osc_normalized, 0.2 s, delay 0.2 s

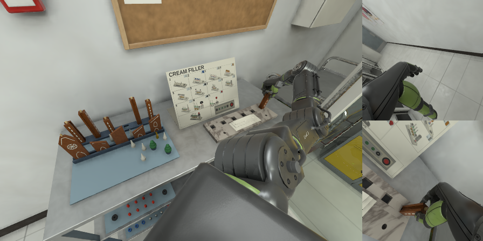R 73 -870 114, -12 -21 -97, 90 -44 -1, 10, tips 16 29 124, 15 62 125, 7 45 63, -10 43 56, -22 42 51. L 268 482 256, 1 1 -100, -85 -53 -1, 96, tips 15 12 123, 21 -106 124, 4 -106 125, -13 -107 122, -28 -104 102. Base. Head -52 46. Camera 69 -65 566, 43 -55 -72, -79 -61 0

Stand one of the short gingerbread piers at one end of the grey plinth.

[0.000, 0.001, -0.008, 0.000, 0.000, 0.000, 1.00, 0.000, 0.000, 0.000, 0.000, 0.000, 0.000, 0.000, 0.000, 0.000, 0.000, 0.000, 0.000, 0.000, 0.000, 0.000, 0.000, 0.000, 0.000, 0.000, 0.000, 0.000, -1.00, 0.000, 0.000, 0.000, 0.000, 0.000, 0.000, 0.000, 0.000, 0.000, 0.000, 0.000, 0.000, 0.000, 0.000, 0.000, 0.000, 0.000, 0.000, 0.000, 0.000]
